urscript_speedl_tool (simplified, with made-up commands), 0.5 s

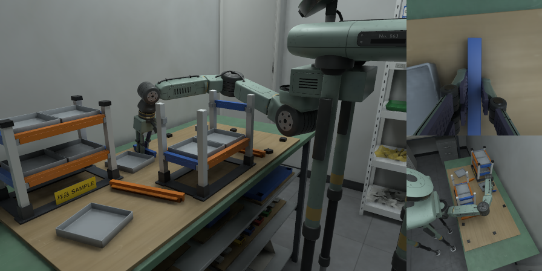R -253 425 1133, -19 97 17, 67 0 74, 15. Base. Camera 461, 0 31 95, 100 1 0

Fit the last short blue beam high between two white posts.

speedl(in_tool([0.025, 0.054, -0.091, 0.00, 0.00, -0.01]), a=5)
rq_move(239)
set_base([0.000, 0.000, 0.000])
